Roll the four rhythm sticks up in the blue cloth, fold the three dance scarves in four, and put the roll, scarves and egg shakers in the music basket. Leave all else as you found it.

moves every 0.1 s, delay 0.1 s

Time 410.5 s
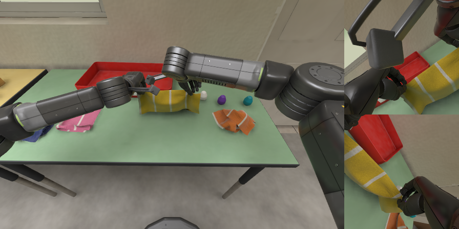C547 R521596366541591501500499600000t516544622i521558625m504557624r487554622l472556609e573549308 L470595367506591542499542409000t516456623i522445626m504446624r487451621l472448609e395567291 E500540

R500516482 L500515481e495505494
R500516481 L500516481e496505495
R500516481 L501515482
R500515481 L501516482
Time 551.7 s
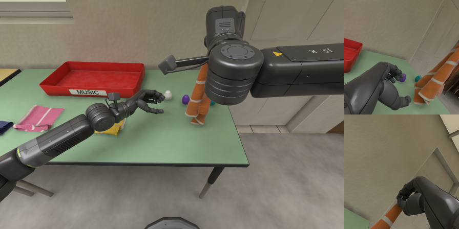C547 R528538352518556581500418557000t515545621i521554624m504555624r488552622l472554609e599530294 L490599354591542507500517402050t515486624i521421626m504420625r487421622l472419609e388592274 E500540

hold
hold
hold
hold
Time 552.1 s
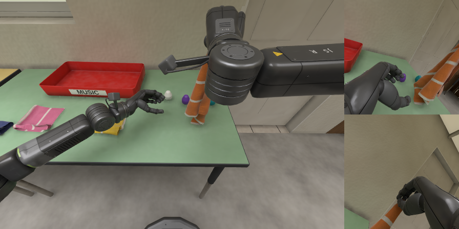C547 R528538352518556581500418557000t515545621i521554624m504555624r488552622l472554609e599530294 L490599354591542507500517402050t515486624i521421626m504420625r487421622l472419609e388592274 E500540

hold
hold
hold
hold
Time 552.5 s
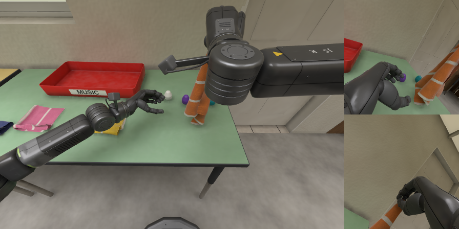C547 R528538352518556581500418557000t515545621i521554624m504555624r488552622l472554609e599530294 L490599354591542507500517402050t515486624i521421626m504420625r487421622l472419609e388592274 E500540

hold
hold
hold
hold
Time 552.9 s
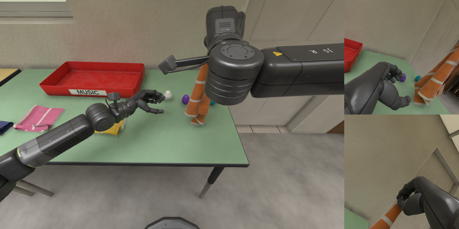C547 R528538352518556581500418557000t515545621i521554624m504555624r488552622l472554609e599530294 L490599354591542507500517402050t515486624i521421626m504420625r487421622l472419609e388592274 E500540

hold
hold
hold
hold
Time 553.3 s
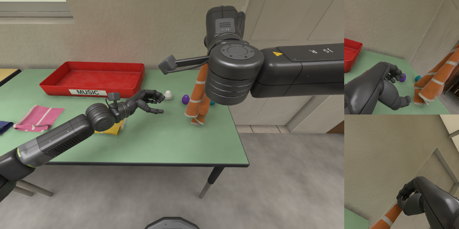C547 R528538352518556581500418557000t515545621i521554624m504555624r488552622l472554609e599530294 L490599354591542507500517402050t515486624i521421626m504420625r487421622l472419609e388592274 E500540

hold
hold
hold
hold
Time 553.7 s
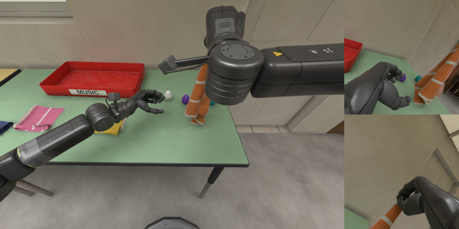C547 R528538352518556581500418557000t515545621i521554624m504555624r488552622l472554609e599530294 L490599354591542507500517402050t515486624i521421626m504420625r487421622l472419609e388592274 E500540

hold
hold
L504502494499498500500
L505502490499493501500i500499500r500499500l500499500
L507503487499488501500
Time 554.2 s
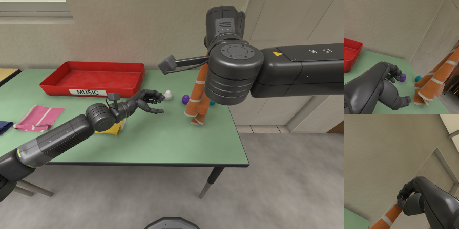C547 R528538352518556581500418557000t515545621i521554624m504555624r488552622l472554609e599530294 L491599352590542509502517401050t515486624i521421626m504420625r487421622l472419609e390597272 E500540

L507502486498485501500
L509503484498484501500
L510503483498483501500e530536486
L511503484497482501500e534532489
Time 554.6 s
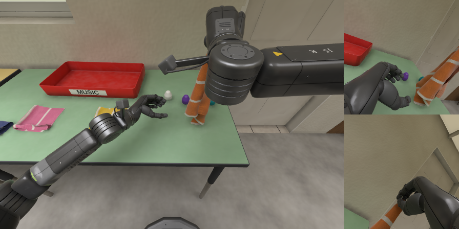C547 R528538352518556581500418557000t515545621i521554624m504555624r488552622l472554609e599530294 L493600347586544526522514403051t515486624i521420626m504420625r487420621l472418609e400612265 E500540

L512503484497482501500e538530492
L514503485497482501500e542528493
L515504486498483500500e544526494
L515504486498483499500e547523493
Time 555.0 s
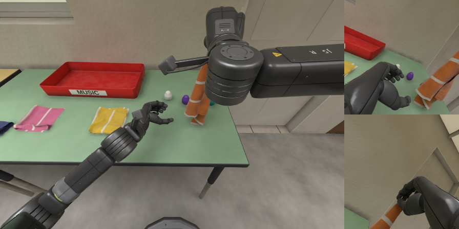C547 R528538352518556581500418557000t515545621i521554624m504555624r488552622l472554609e599530294 L497602343578546543542511410051t515486624i521420626m504420625r487420621l472418609e412622263 E500540

L516505486498482499500e547520493
L517504487498482499500e543512498
R500500499 L518504487498483498500e539506503
L518504488498483498500e541505502
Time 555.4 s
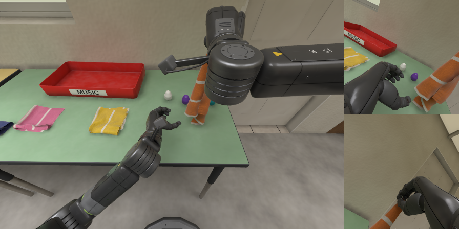C547 R528538352518556581500418557000t515545621i521554624m504555624r488552622l472554609e598530294 L502603339566546559564508423051t515486624i521420626m504420625r487420621l472418609e429629260 E500540

L519504489498482498500e546505499
L519504490498482498500e546502498
L519505491498483498500e542498503
L519505494498483498500e537493510
